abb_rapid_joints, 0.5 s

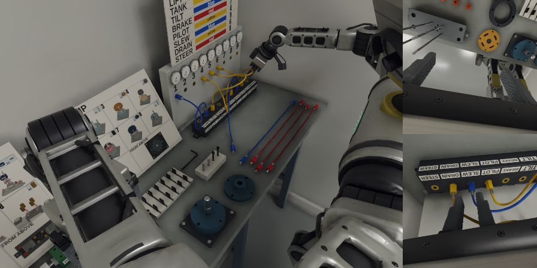R joints 70 68 -75 79 82 -56 3, 558 -447 136, 48 6 -88, -13 99 0, 22. L joints -16 118 21 100 117 -89 19, 387 406 317, 0 0 -100, 0 -100 0, 110. Torso joints 435. Base. Camera 117 502 735, 45 -60 -67, -82 -57 -4
T_ROB_R: MoveAbsJ [69.8,68.1,-75.3,78.7,82.2,-55.9,3.1], vmax, fine, tool0;
T_ROB_R: g_MoveTo 21.9;
T_ROB_L: MoveAbsJ [-15.9,118.0,21.4,100.0,117.0,-88.6,18.8], vmax, fine, tool0;
T_ROB_L: g_MoveTo 110.0;
Set_torso [434.6];
Set_base [0.0,0.0,0.0];

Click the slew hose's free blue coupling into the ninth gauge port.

T_ROB_R: MoveAbsJ [82.9,74.8,-73.6,89.4,88.3,-84.5,-9.9], vmax, fine, tool0;
T_ROB_L: MoveAbsJ [-15.9,117.9,21.4,100.0,116.9,-88.6,18.8], vmax, fine, tool0;
Set_base [0.2,0.0,0.0];
